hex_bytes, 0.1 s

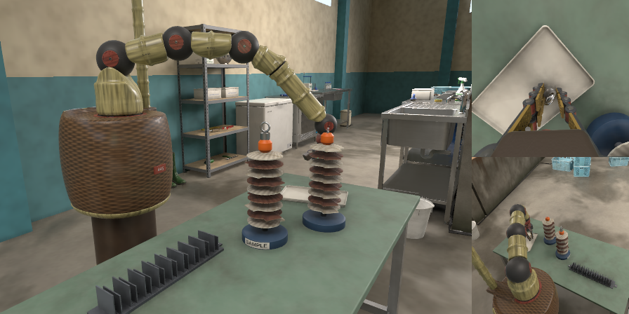R 334 464 1265, 0 100 0, 46 0 -89, 26. Base. Camera 490, 0 24 97, 100 2 0

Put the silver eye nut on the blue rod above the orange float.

80080174C800800800E1A800800800
